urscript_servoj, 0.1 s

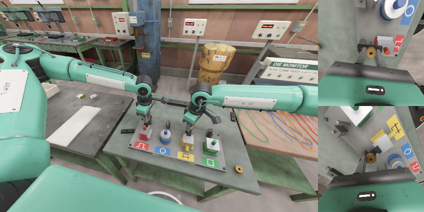R joints 99 28 -101 114 -85 81 25, 485 -57 108, 0 0 -100, -87 49 0, 30. L joints 111 42 -115 120 98 -73 -23, 486 174 108, 0 1 -100, -99 11 0, 30. Torso joints 582. Base. Camera 136 21 558, 70 17 -69, 24 -97 0
servoj([1.7330, 0.4879, -1.7641, 1.9922, -1.4906, 1.4064, 0.4305]) # right
rq_move(184) # right
servoj([1.9342, 0.7384, -2.0141, 2.0992, 1.7064, -1.2800, -0.3960]) # left
rq_move(185) # left
set_torso([0.582])
set_base([0.000, 0.000, 0.0000])

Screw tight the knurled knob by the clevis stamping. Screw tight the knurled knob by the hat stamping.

servoj([1.7455, 0.4832, -1.7824, 1.9900, -1.4832, 1.3910, 0.9002]) # right
rq_move(196) # right
servoj([1.9116, 0.7469, -1.9890, 2.0990, 1.6958, -1.2882, -0.8573]) # left
rq_move(194) # left
set_base([0.000, 0.000, 0.0001])
